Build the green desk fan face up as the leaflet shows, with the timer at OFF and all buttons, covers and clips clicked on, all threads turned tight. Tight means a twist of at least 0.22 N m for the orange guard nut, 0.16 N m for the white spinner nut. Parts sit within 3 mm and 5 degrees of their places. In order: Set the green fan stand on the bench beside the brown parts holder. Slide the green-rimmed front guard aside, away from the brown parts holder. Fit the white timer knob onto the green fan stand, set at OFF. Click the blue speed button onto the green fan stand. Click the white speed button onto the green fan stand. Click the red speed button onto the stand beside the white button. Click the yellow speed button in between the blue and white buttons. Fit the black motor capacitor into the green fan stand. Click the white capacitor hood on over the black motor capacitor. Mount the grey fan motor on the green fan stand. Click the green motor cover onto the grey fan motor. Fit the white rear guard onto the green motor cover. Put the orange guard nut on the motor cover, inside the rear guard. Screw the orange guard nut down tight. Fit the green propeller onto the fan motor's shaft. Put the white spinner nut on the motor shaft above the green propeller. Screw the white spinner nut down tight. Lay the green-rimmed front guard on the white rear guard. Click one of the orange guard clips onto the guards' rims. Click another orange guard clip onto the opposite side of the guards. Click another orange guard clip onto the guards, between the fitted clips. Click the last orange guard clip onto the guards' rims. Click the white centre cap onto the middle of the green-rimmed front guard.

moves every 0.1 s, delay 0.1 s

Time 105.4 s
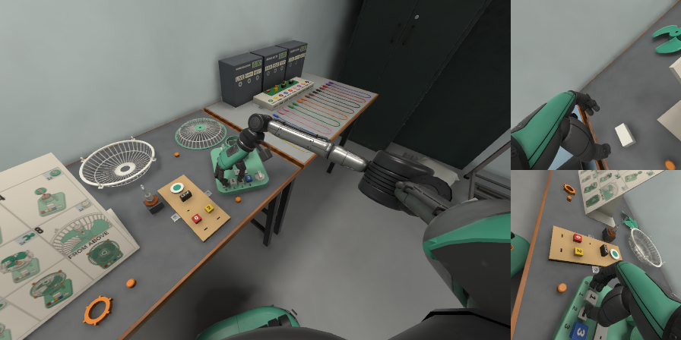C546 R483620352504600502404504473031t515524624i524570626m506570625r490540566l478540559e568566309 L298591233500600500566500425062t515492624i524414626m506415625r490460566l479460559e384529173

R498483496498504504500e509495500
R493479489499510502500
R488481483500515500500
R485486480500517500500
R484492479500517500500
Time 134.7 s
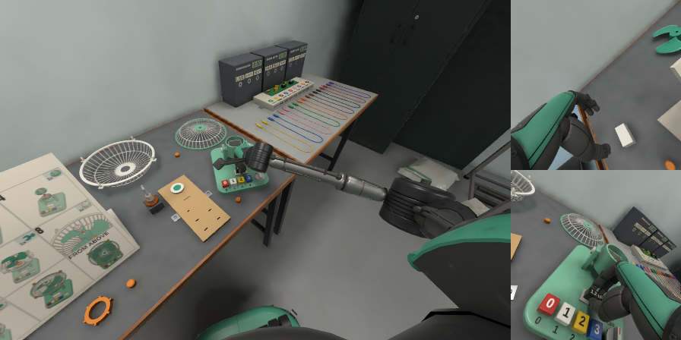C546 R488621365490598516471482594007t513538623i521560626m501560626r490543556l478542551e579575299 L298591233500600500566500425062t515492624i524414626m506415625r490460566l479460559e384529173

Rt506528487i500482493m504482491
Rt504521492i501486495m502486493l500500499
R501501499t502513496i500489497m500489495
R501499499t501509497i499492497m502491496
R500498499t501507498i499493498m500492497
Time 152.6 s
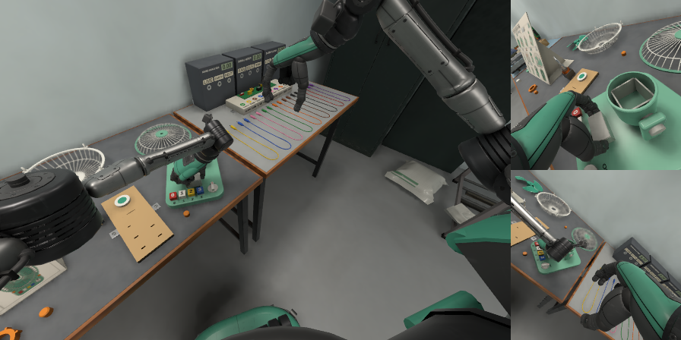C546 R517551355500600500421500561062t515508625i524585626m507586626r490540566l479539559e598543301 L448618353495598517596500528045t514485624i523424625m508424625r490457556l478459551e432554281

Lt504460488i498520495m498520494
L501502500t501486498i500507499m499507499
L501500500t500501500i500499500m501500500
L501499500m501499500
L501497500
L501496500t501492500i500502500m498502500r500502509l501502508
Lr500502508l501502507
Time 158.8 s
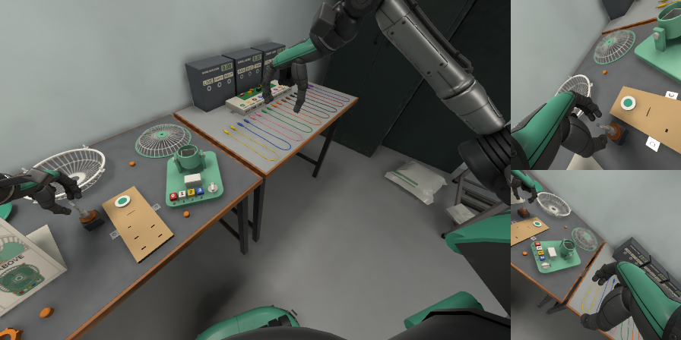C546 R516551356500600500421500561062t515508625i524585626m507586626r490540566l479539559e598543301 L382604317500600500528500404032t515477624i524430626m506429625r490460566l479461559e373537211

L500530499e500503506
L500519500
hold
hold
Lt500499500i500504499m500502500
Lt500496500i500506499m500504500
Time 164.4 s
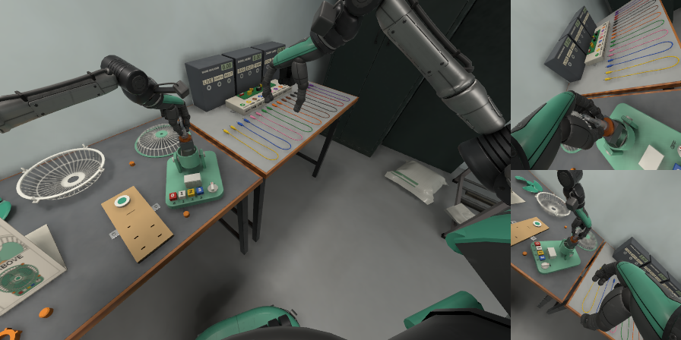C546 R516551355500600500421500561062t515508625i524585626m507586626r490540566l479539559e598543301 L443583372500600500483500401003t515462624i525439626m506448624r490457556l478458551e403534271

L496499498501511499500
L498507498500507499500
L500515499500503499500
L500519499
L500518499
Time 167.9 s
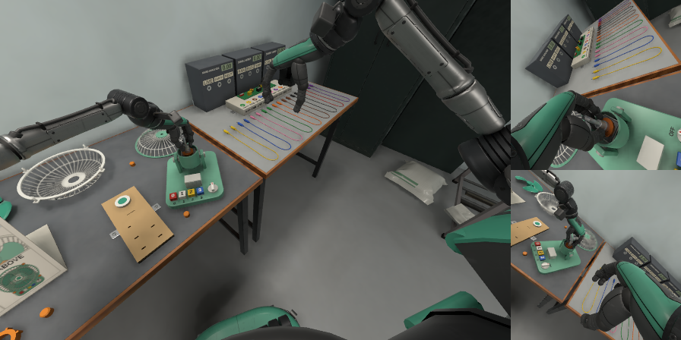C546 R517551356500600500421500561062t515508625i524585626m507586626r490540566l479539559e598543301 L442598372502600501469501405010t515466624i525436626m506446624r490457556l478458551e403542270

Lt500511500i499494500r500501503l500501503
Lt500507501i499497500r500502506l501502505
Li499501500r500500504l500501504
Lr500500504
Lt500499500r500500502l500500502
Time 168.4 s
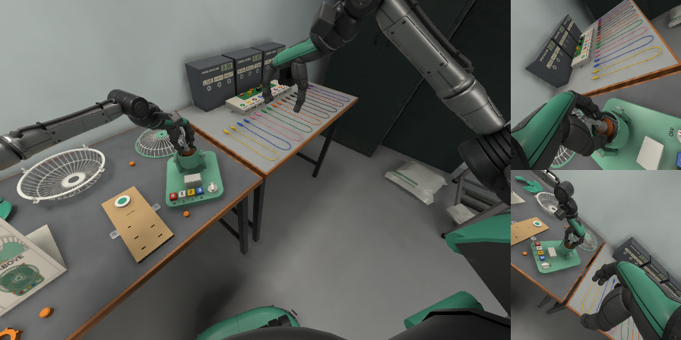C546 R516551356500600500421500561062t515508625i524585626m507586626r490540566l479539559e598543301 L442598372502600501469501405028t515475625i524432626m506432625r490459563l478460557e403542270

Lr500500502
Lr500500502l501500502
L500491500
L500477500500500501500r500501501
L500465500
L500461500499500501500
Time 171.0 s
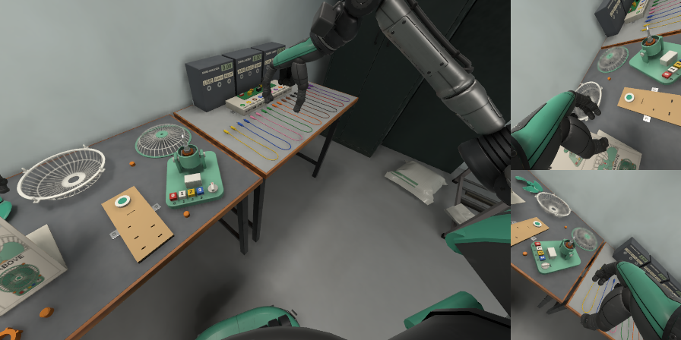C546 R517551356500600500421500561062t515508625i524585626m507586626r490540566l479539559e598543301 L378570294500600501519501402041t515482625i524425626m506425625r490460566l479460559e376533188

L464500456499490500500
L464501455499490500500
L463501455500490500500
L464502456500490500500
L464502456499490500500e519506477
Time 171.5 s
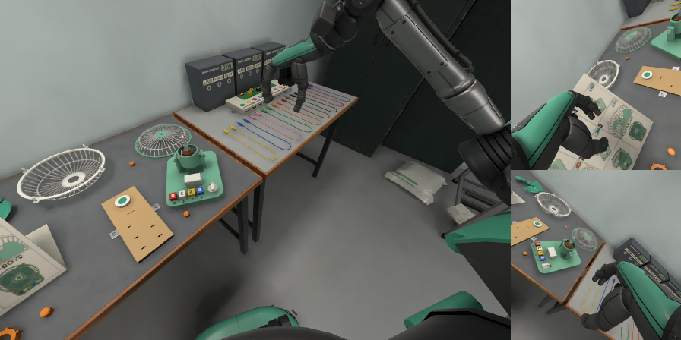C546 R516551356500600500421500561062t515508625i524585626m507586626r490540566l479539559e598543301 L359571271500600501536501407041t515482625i524425626m506425625r490460566l479460559e387535168

L464503456499490500500
L464504456500491500500
L464505456500491500500
L464506456500490501500e515504487
L464507456499490501500e512504490
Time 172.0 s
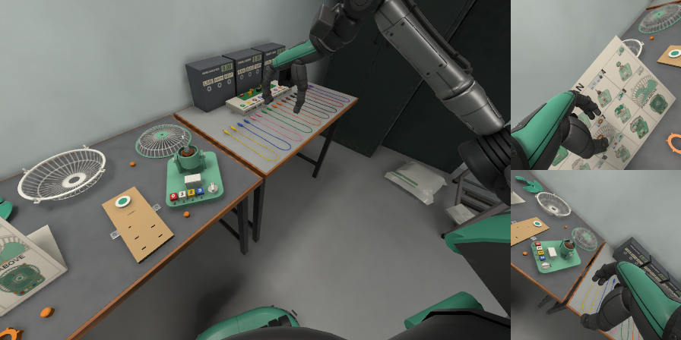C546 R516552356500600500421500561062t515508625i524585626m507586626r490540566l479539559e598543301 L340573248500600501552500414041t515482625i524425626m506425625r490460566l479460559e396538158

L464509456499491500500e509505493
L464510457500491500500e508503494
L465514457500491500500e504503497
L465515457499491501500e502505499
L466517458499492501500
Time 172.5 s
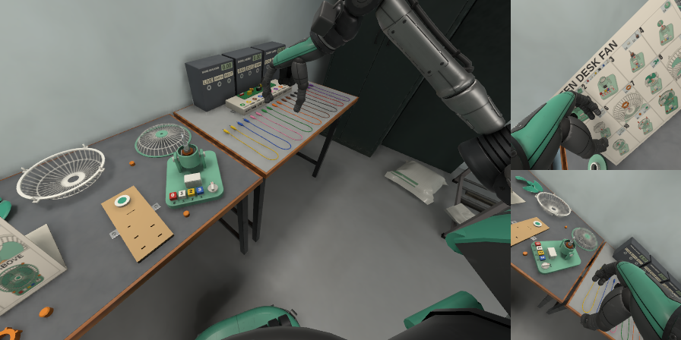C546 R516551356500600500421500561062t515508625i524585626m507586626r490540566l479539559e598544301 L322579225501600500565500424041t515482625i524425626m506425625r490460566l479460559e401540154

L467522459500492500500
L467523461500492501500
L469530463500493501500
L473536467500493501500
L477542472500493500500
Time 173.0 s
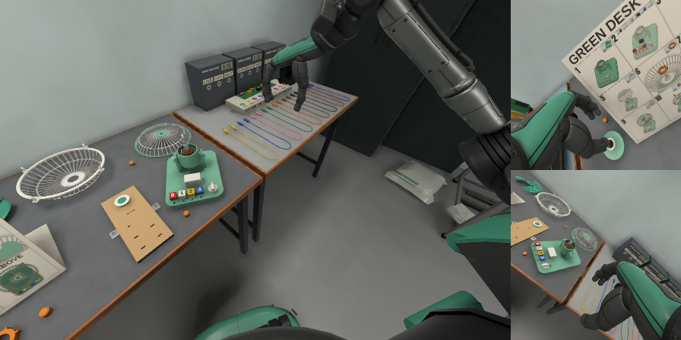C546 R517551355500600500421500561062t515508625i524585626m507586626r490540566l479539559e598543301 L305592204500600501575500434041t515482625i524425626m506425625r490460566l479460559e399542156

L483546478499494500500
L489547487499495501500
L494540494499496501500
L498527498500498501500
L500514499
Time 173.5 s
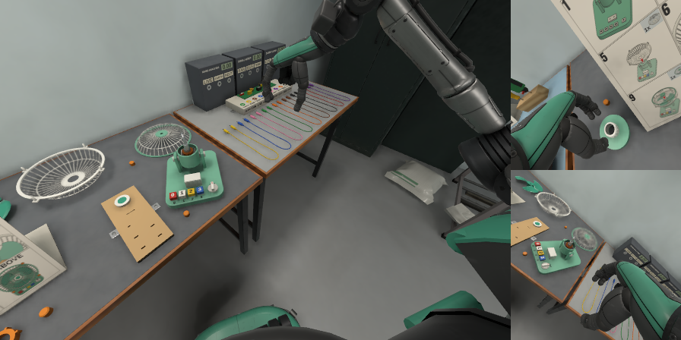C546 R517551355500600500421500561062t515508625i524585626m507586626r490540566l479539559e598543301 L298614196501600500581499441041t515482625i524425626m506425625r490460566l479460559e396548160

L501505500
hold
L500500500
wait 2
L501504502
L501509503
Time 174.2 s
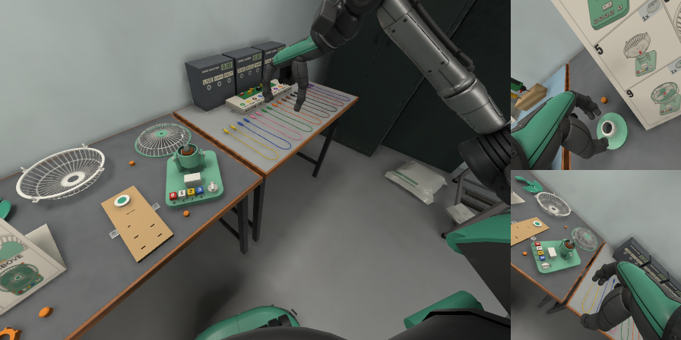C546 R517551355500600500421500561062t515508625i524585626m507586626r490540566l479539559e598543301 L298616196500600500581500441042t515482625i524425626m506425625r490460566l479460559e395549161

L501512503
L500513501
L500515500
L500514500t500496500i500504500m500503500
L500509500t500494500i500506500m500505500
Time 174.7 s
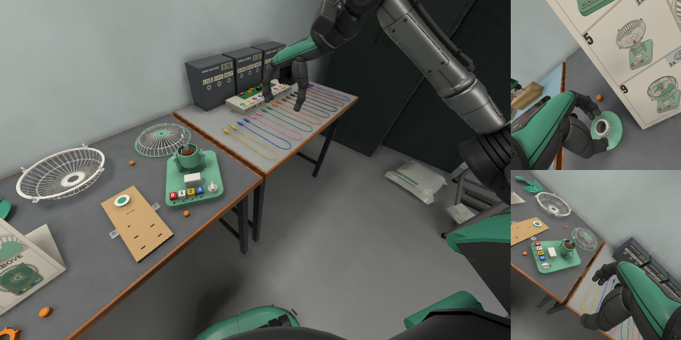C546 R517551355500600500421500561062t515508625i524585626m507586626r490540566l479539559e598543301 L298622197500600500581500441042t515482625i524425626m506425625r490460566l479460559e395552162

L500504500t500494500i500506500m500505500
Lt500495500i500506500m500505500
Lt500495500i500506500m500505500
Lt500500499i500504500m500505500
Li500501500m500505500
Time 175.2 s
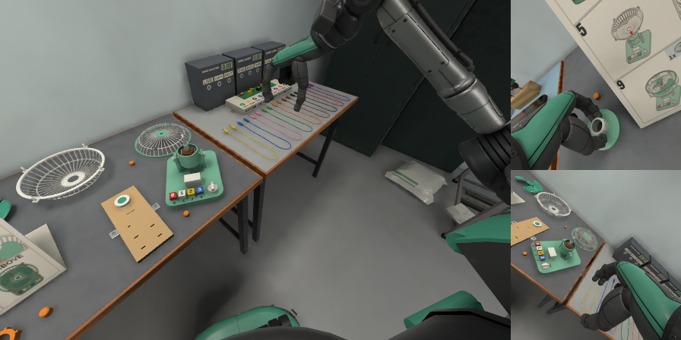C546 R517551355500600500421500561062t515508625i524585626m507586626r490540566l479539559e598543301 L298625197500600500581500441027t515475625i524433626m506432625r490460566l479460559e394553163

Lt501485497i499508498m500505498r500500499
Lt503471492i498513496m500509496r500500497l500500498
L500495500t503470490i498514495m499510495
L500491500t503474491r500500497l501500497
L501492500r500500497
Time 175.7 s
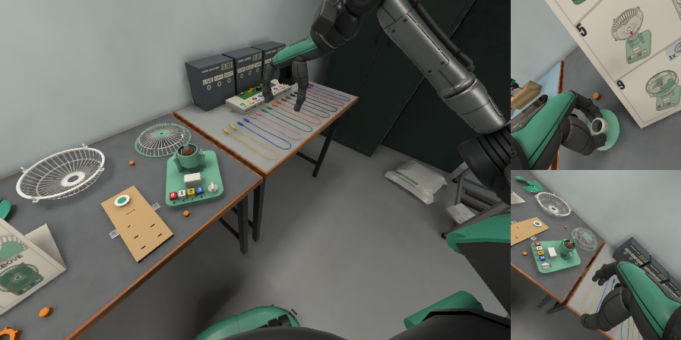C546 R517551355500600500421500561062t515508625i524585626m507586626r490540566l479539559e598543301 L298624197500600500581500441024t515473624i524434626m506434625r490460563l478460558e395552163

Ll501499498
Lm500511495r500500497l500500498
hold
L500497500t503473490i498516495m500512495r500499497l500500498
L500481500t503472490l500499498
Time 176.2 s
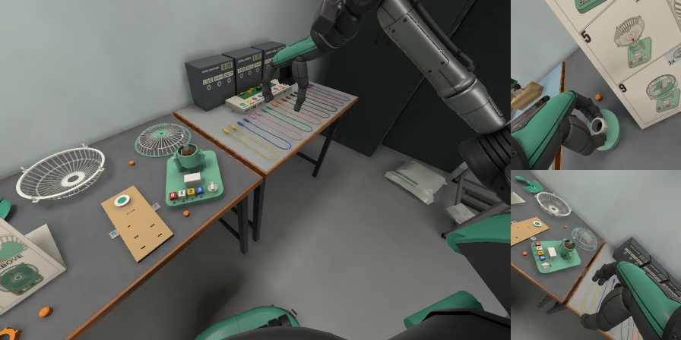C546 R517551355500600500421500561062t515508625i524585626m507586626r490540566l479539559e598543301 L298623197500600500581500441023t515473624i524434626m505434625r490460559l479460554e395552162

L501463501r500499498l500499498e504489492
L503451503t503471490m500513495r500499498l500499498e505484490
L505446505t503469488i497517494m500514494e505482490
L507445508500501499500t504466486i497519493m500515493r500499499l500499499e506483491
Re500501500 L510446511r499498499e506485492
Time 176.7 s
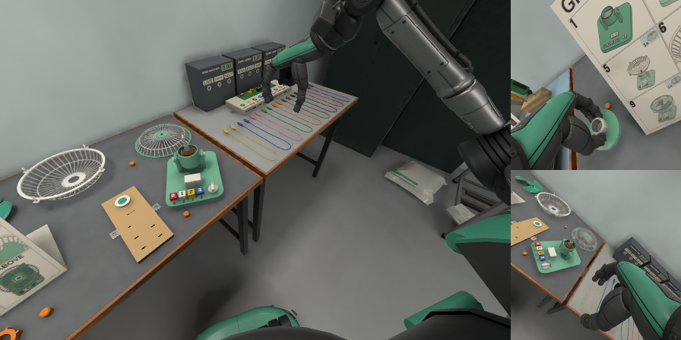C546 R516551356500600500421500561062t515508625i524585626m507586626r490540566l479539559e598543301 L299605198499600500581500441023t515473624i524435626m505434625r490458556l478459551e397546158

L514448515500501500500e507486492
L518450518
L523455523500501499500
L527460528500501499500
L531469533
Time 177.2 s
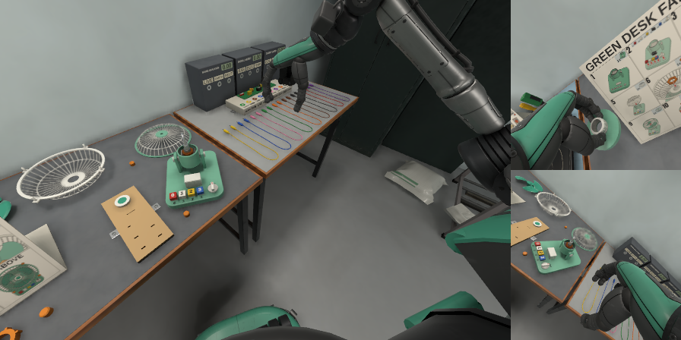C546 R517551355500600500421500561062t515508625i524585626m507586626r490540566l479539559e597543301 L307578206500600500580500440023t515472624i525435625m506434625r490457555l478458551e401538154

L534477536500501500500
L537486539e504497497
L538492540e503499498
L539497540501501499500e500498500
L539501541e497497502
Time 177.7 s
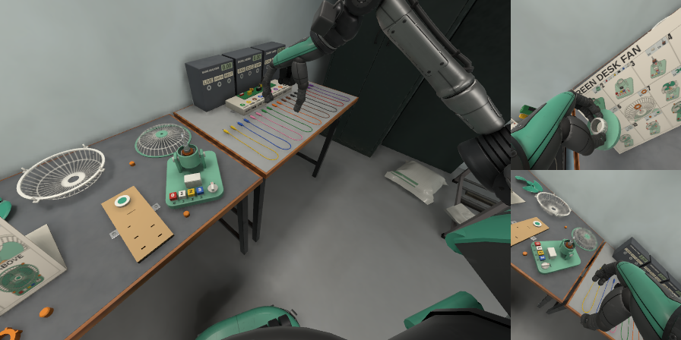C546 R517551355500600500421500561062t515508625i524585626m507586626r490540566l479539559e597543301 L327566227499600499579500439023t515472624i525435625m506434625r490457555l478458551e404534152

L538501542500501499500e493497504
L538502542500501499500
L537501542500501500500
L537502543500502500500
L536502543
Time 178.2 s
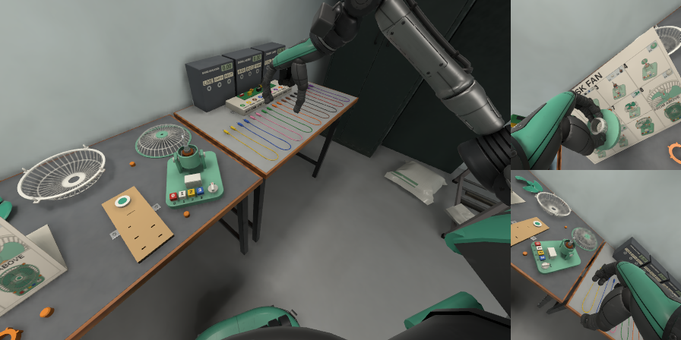C546 R516551356500600500421500561062t515508625i524585626m507586626r490540566l479539559e598543301 L347568249499600500578500438023t515472624i525435625m506434625r490457555l478458551e398532157

L536501543e476498523
L536501543501501499500t506466486i496520493e474501529
L536501544e472502536
L535501544500501500500
L535501544500501500500
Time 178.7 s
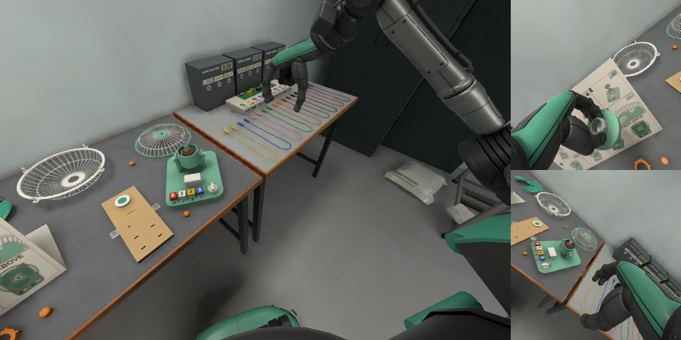C546 R517551356500600500421500561062t515508625i524585626m507586626r490540566l479539559e598543301 L364568269500600500577500436023t516472624i525435626m506434625r490457555l478458551e387531168

L535501544500501500500
L535501544500501500500
L535501544500501500500
L535501544500501500500
L534501545
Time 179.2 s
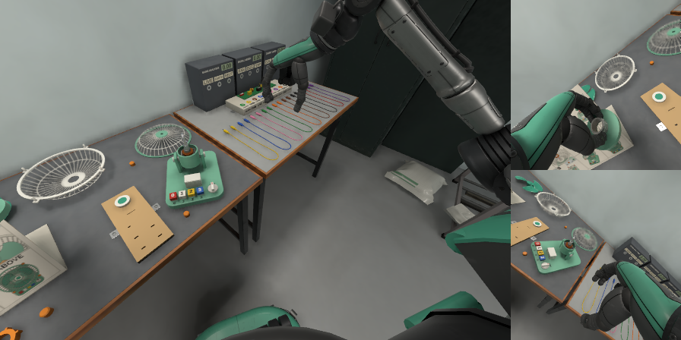C546 R517551356500600500421500561062t515508625i524585626m507586626r490540566l479539559e598543301 L384569295500600500576500435023t516472624i525435626m506434625r490457555l478458551e373533202

L534501545501501500500e498502560
L534501545
L534500545500501500500
L535502544500501500500
L534501545
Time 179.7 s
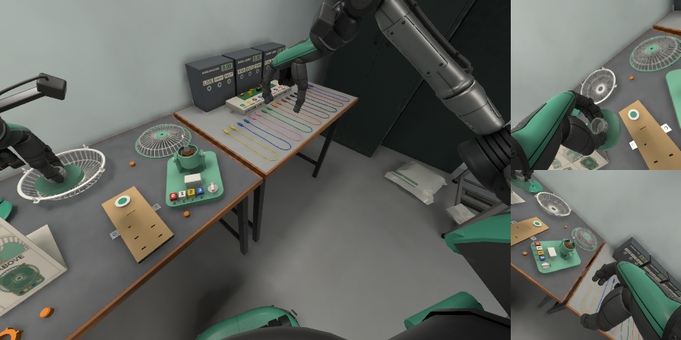C546 R516551356500600500421500561062t515508625i524585626m507586626r490540566l479539559e598543301 L400570316500600500575500434023t516472624i525435626m506434625r490457555l478458551e374534227

L534502545501501500500
L534502545
L534502544500502500500e528497546
L534502544
L533502545
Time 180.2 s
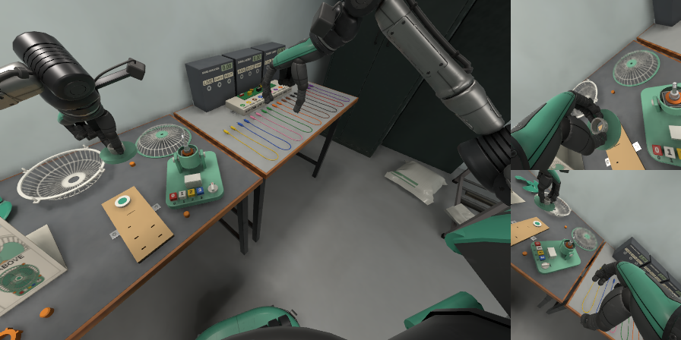C546 R516551356500600500421500561062t515508625i524585626m507586626r490540566l479539559e598543301 L418571339500600499574499433023t516472624i525435626m506434625r490457555l478458551e386535254

L533503545
L533505545t504466486i495521492m500515494
L533507544502501500500
L530511540e544499528
L525515534
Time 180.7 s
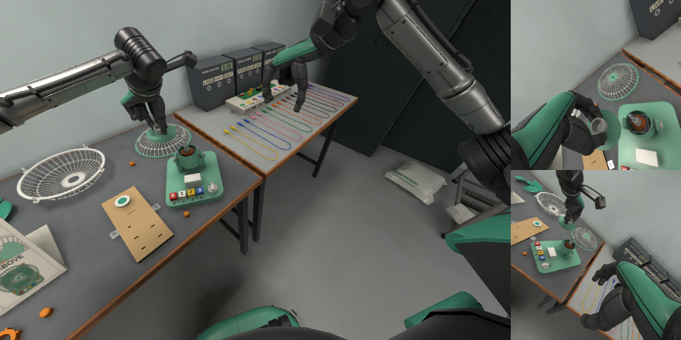C546 R516551356500600500421500561062t515508625i524585626m507586626r490540566l479539559e597543301 L437574365500600499573499432023t516473624i523435626m506435625r490457555l478458551e412535277

L514519521
L504523507
L498525500
L498525499
L499524500
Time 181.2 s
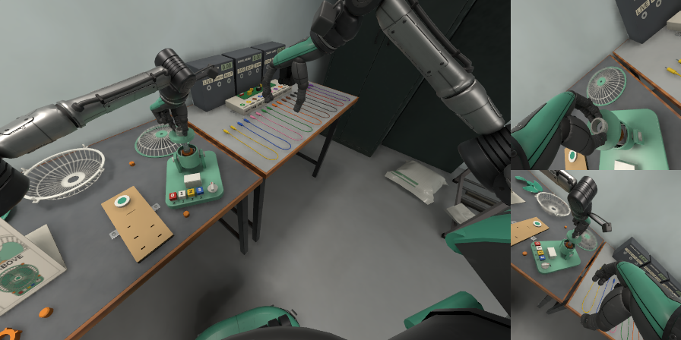C546 R516551356500600500421500561062t515508625i524585626m507586626r490540566l479539559e598543301 L443585372500600500573500432023t516473624i523435626m506435625r490457555l478458551e419540280

L500523500
L500514500t503466486i498520492m500514494
L500505499
hold
hold
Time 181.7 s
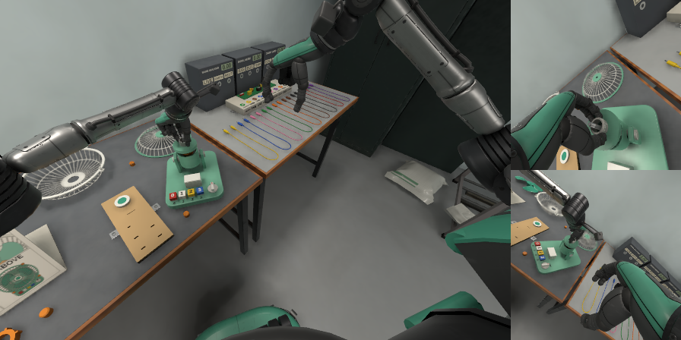C546 R516551355500600500421500561062t515508625i524585626m507586626r490540566l479539559e597543301 L443593372500600500573500432023t515473624i524435625m506434625r490457555l478458551e419543279

L500501499
L500503499501500499500
L500507499
L499509500500500499500
L500511500
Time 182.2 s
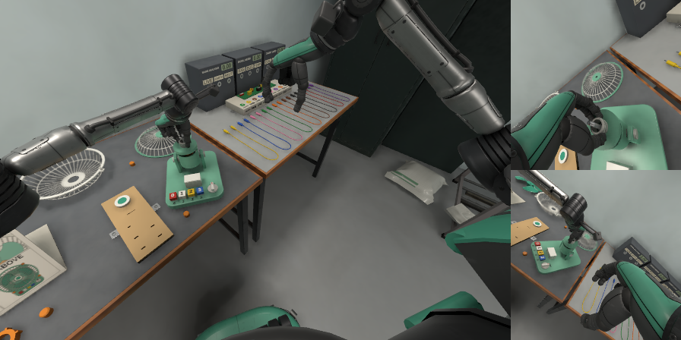C546 R517551356500600500421500561062t515508625i524585626m507586626r490540566l479539559e597543301 L442595372501600501573500432023t515473624i525435625m506434625r490457555l478458551e418544279

L500511500e501501500
L500510500
L498508500
L497509499
L497512499
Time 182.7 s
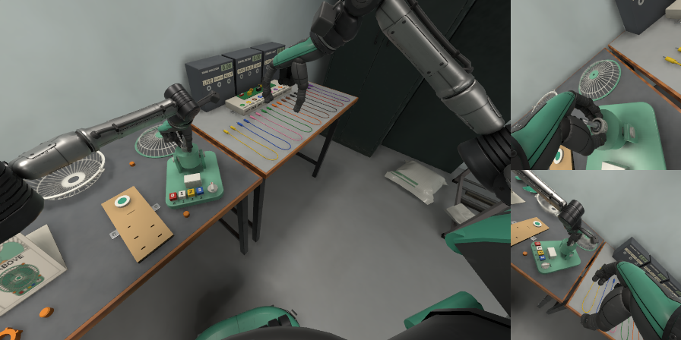C546 R516551356500600500421500561062t515508625i524585626m507586626r490540566l479539559e597543302 L442599372501600502573500432023t515473624i525436625m506435625r490457555l478458551e418545279

L497515499
L496518499i497517494m499515494
L496520499
L495522499
L495523499
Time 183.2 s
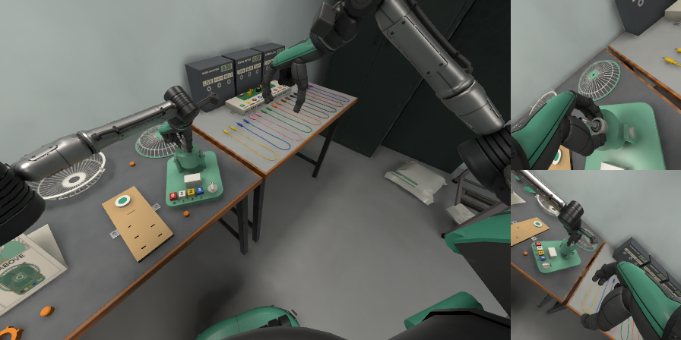C546 R516551356500600501421500561062t515508625i524585626m507586626r490540566l479539559e597543302 L442599373502600502573500431022t515473624i525436625m505435624r490457555l478458551e418546280

L495521499
L497513499
L498504500
L499502500
hold
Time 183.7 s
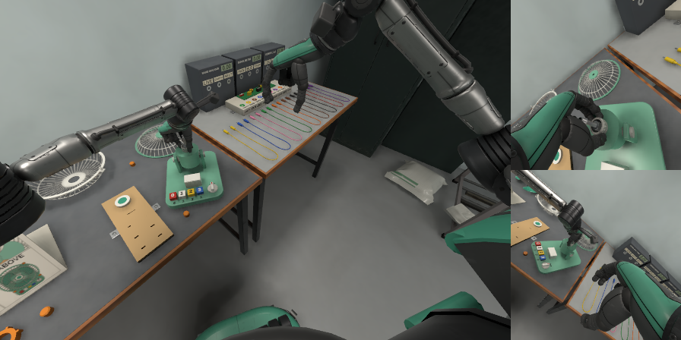C546 R516551356500600500421500561062t515508625i524585626m507586626r490540566l479539559e597543301 L442599372502600501573500432022t515473624i525436625m505435624r490457555l478458551e418545279

hold
L498503499
Lt503468488i496515495m500513495
L498502499t502476493i497511497m501509497
L498501499t502482495i497509498m501506498
L498500499t501487497i498507499m501505499
L498499500t501489498i498506499m500504499
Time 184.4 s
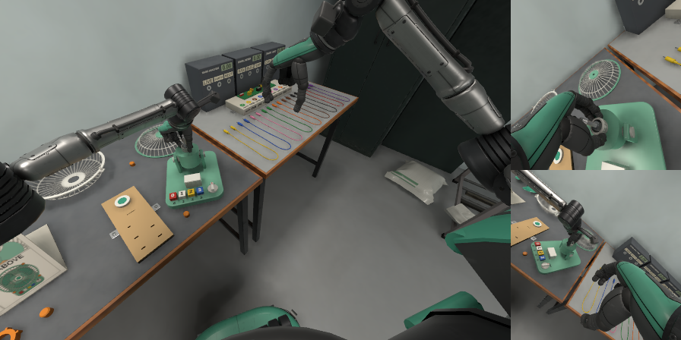C546 R516551356500600500421500561062t515508625i524585626m507586626r490540566l479539559e597543301 L443599372502600501573500432024t515474624i525435625m506434625r490457555l478458551e418545279

L499498500t501491498i499505498m500503499
L499497499t500492498m500502499r500500501
L499497499t500493498i499504499m500501499r500501502l501501501
Lt500494499r500501502l501501502
Lt500494499i499503499r500501502l501501502
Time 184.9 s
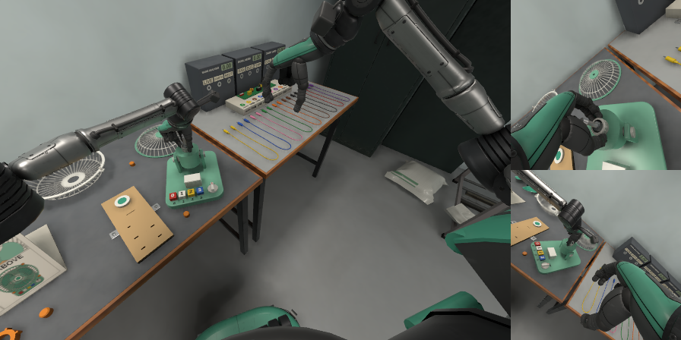C546 R516551355500600500421500561062t515508625i524585626m507586626r490540566l479539559e597543301 L443598372502600501573499432026t515475624i524434626m506434625r490457557l478459551e418545278

Lt500495499r500501502l501501502
Lt500496499i500502499m500501500
L499497500t500499500i500501500r500500499l500500499
Lt500501500i500500501m500499500
Li500499500m500498500r500499499
Lt500501500i500498500m500497500
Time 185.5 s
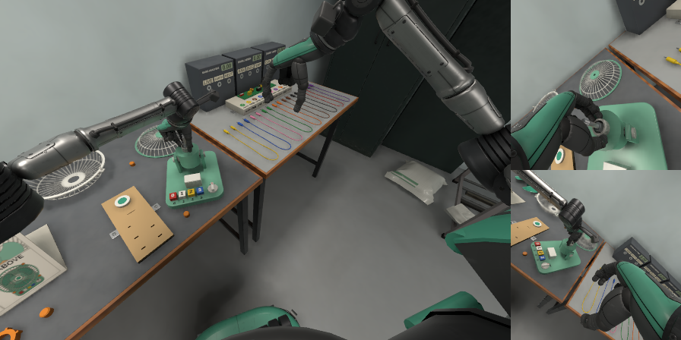C546 R516551356500600500421500561062t515508625i524585626m507586626r490540566l479539559e597543301 L442597372501600501573500432029t515477625i524433626m506433625r490458558l478459552e418545279

Lt500502500i500497500m500497500
Lt500505500i500493500m500494500r500500501l500500501
Lt500506499i500491499m500493500r500500502l500500503
Lt500504499r500503504l500501503
Lt500501500i499497500r500502504l501502503
